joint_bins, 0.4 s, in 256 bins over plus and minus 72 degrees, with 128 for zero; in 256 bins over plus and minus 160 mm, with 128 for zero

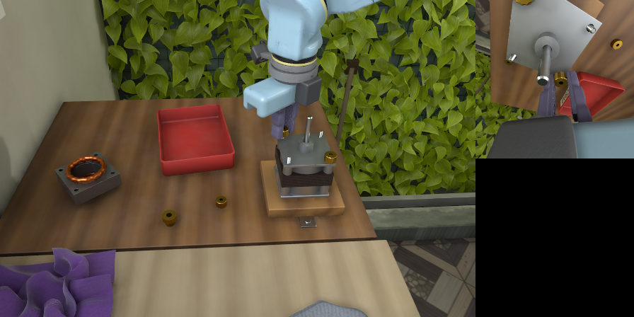R joints 47 31 20 90 -31 72 -172, 507 -295 110, 0 0 -100, 79 61 0, 15. Torso joints 365. Camera 618 214 463, -5 -77 -63, -100 6 1

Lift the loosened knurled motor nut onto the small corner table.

127 127 126 128 129 129 135 0 128
